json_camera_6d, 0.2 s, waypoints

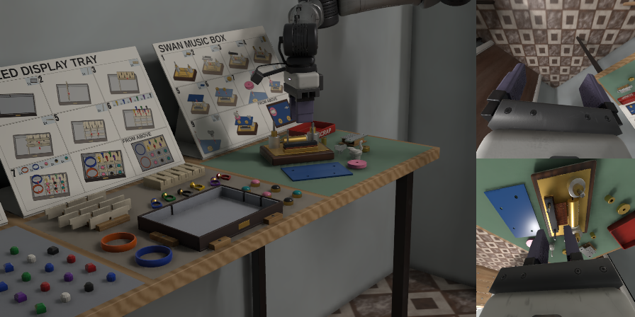R 145 -98 1589, 4 96 29, -26 -27 93, 29. L 706 -198 1422, 3 96 29, -99 -1 14, 94. Base. Camera 479, -3 -96 -29
{"right": {"position": [0.145, -0.098, 1.589], "rotation": [-0.966, 0.111, -0.234, -0.257, -0.274, 0.927], "gripper": 0.029}, "left": {"position": [0.706, -0.198, 1.422], "rotation": [-0.137, 0.292, -0.947, -0.990, -0.008, 0.141], "gripper": 0.094}, "base": [0.000, 0.000, 0.000]}

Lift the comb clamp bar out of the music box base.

{"right": {"position": [0.141, -0.095, 1.584], "rotation": [-0.970, 0.100, -0.223, -0.243, -0.278, 0.929], "gripper": 0.029}, "left": {"position": [0.705, -0.198, 1.423], "rotation": [-0.137, 0.293, -0.946, -0.990, -0.009, 0.141], "gripper": 0.094}, "base": [0.000, 0.000, 0.000]}
